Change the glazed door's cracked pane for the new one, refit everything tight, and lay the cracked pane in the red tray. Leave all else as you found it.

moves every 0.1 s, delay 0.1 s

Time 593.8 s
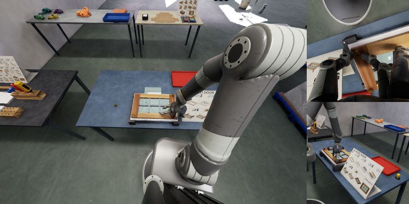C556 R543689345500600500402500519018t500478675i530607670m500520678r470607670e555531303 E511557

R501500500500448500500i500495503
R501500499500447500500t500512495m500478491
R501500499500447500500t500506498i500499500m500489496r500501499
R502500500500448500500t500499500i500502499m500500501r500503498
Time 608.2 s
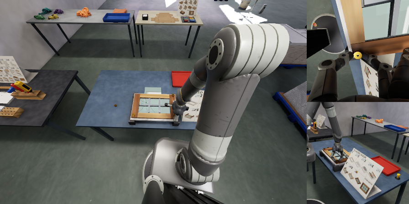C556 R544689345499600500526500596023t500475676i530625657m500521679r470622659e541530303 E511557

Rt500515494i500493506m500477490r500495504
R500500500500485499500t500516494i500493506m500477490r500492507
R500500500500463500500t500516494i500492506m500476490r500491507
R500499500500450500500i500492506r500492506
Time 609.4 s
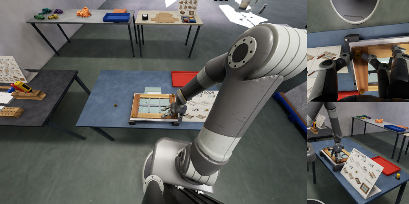C556 R543689345500600500400500499019t500477675i530601674m500520678r470606671e557531302 E511557

R501500499500447500500t500514495m500477490r500496502
R501500499500447500500t500507498i500499500m500488496r500499501
R502499499500448500500t500499500i500502499m500500501r500502499
R502500500500476500500t500498500m500501500
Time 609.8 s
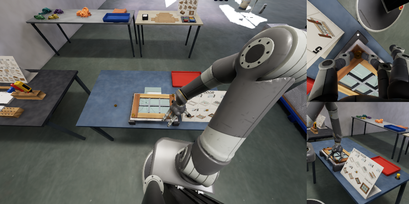C556 R543688345500600500433500425020t500477675i530598675m500521678r470604673e565533302 E511557

R501501499500520500500t500497500m500502500
R501501500500547500500t500496500i500501500m500502499e481495500
R500500500500554500500t500498500
R500499500500554499500
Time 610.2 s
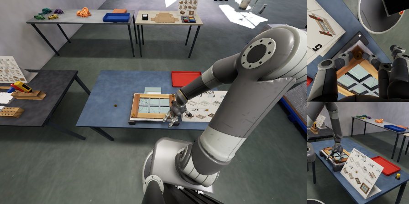C556 R544689345500600500413500451027t500474675i530601674m500524678r470606672e559531302 E511557

R500500500500554499500
R500500500500553500500i500501499m500501500r500501499
R500499500500553500500i500509495r500507495
R500499500500553500500t500499500i500515490r500510493
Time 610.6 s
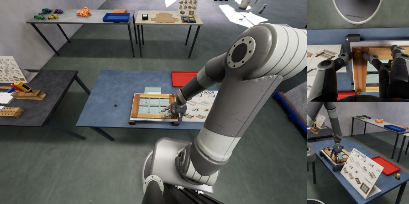C556 R544689345500600500405500533028t500473675i530601674m500525678r470606671e552530302 E511557

R500500500500553500500i500520486m500499500r500517486
R500500500500553500500t500504501i500516487m500495500
R500500500500553500500
R500500499500553500500t500504500m500495500r500504497
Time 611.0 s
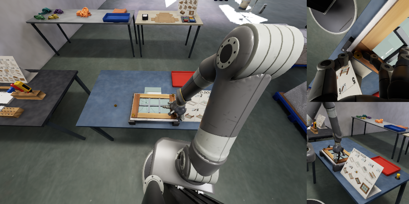C556 R543688345500600500461500592026t500474676i530622660m500523678r470622659e545530303 E511557

R500500500500552500500t500501500m500499500
R500500500500523500500t500506497i500503497m500490496r500498502
R500500500500479500500t500512495i500499500m500481492r500493506
R500500500500453500500t500516494i500496503m500476490r500493506
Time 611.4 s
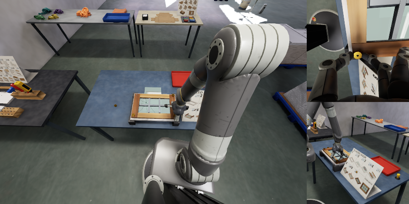C556 R544689345500600500508500600020t500477676i530619662m500520678r470623658e543530303 E511557

R500499500500447500500i500495504r500492506
R500499500500446500500i500496503r500492506
R500499499500446500500i500497502r500492506
R501499499500447500500r500492505
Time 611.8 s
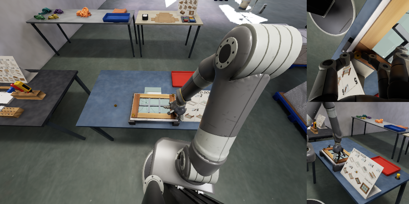C556 R543689345500600500432500573018t500478675i530610669m500519677r470614665e549530303 E511557

R501499499500448500500i500499500m500477490r500492505
R501499499500447500500i500501499m500476490r500492505
R501499499500447500500r500492505
R501499500500447500500r500492504
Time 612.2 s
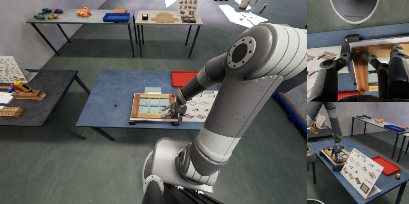C556 R543688345500600500400500499018t500478675i530604673m500520678r470605672e557531302 E511557

R501499500500447500500t500513495i500506496m500477490
R501499500500448500500t500506498i500502499m500489496r500501500
R501500500500448500500t500499500i500501500m500500501r500505498
R501500500500476500500t500498500m500501500
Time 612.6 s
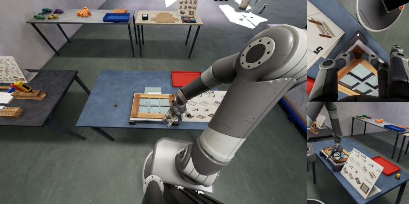C556 R543688345500600500433500426019t500478675i530604673m500520678r470600674e564532302 E511557

R501500500500520500500t500497500m500502500
R500501500500547500500t500496500i500499501m500502499
R499501500500554500500i500501500m500502499r500503498
R500500500499554500500t500498500i500501499m500502499
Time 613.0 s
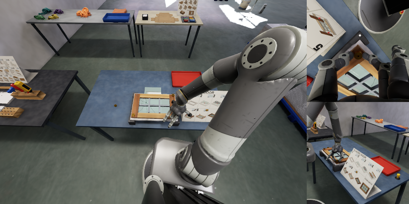C556 R544688345500600500413500452026t500475675i530604673m500524678r470603673e560531302 E511557

R500500499499553500500i500502499
R500500500500553500500i500507495m500501500r500506496
R500500500500553499500t500499500i500515490r500511492
R500500500500553500500i500512492m500501501r500514490
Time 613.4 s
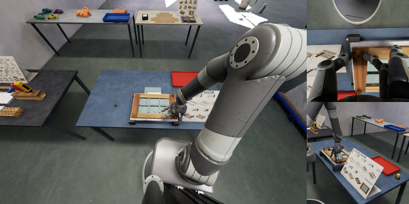C556 R544688345500600500405500533028t500474675i530605672m500525677r470608670e552530303 E511557

R500500500500553500500i500516488r500512491
R500500499499553500500t500499500i500510492r500509493
R500499500500553500500i500509492m500499500r500506495
R500500500500552500500t500504501m500495500
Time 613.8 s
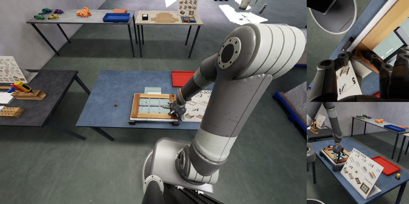C556 R543689345500600500461500592030t500473675i530620661m500526678r470622659e546530303 E511557

R500500500500552500500m500495500
R500500500500538500500m500495500
R500500500500516500500t500505500m500495500
Rt500502499m500499499
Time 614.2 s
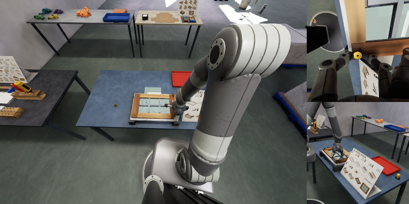C556 R544689345500600500525500597022t500476676i530624657m500521678r470625657e542530303 E511557

R500500500t500507497i500497503m500489496r500497502
Rt500513495i500493506m500481492r500494505
R500499500500485500500t500516494i500493506m500476490r500493506
R500499500500463500500i500492506r500492506
